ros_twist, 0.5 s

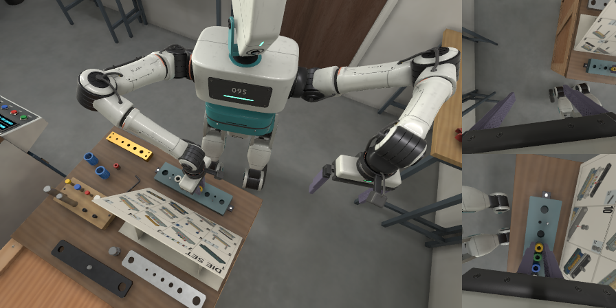R 390 -92 54, 0 0 -100, 96 -28 0, 21. L 407 330 298, 0 0 -100, 0 -100 0, 128. Base. Camera 678 58 910, -47 -6 -88, -19 98 4

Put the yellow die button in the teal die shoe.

right_twist: {linear: {x: 0.001, y: 0.001, z: -0.017}, angular: {x: 0.00, y: 0.00, z: 0.00}}
right_gripper: {position: 0.000}
left_twist: {linear: {x: 0.000, y: 0.000, z: 0.000}, angular: {x: 0.00, y: 0.00, z: 0.00}}
left_gripper: {position: 0.128}
cmd_vel: {linear: {x: 0.000, y: 0.000}, angular: {z: 0.000}}
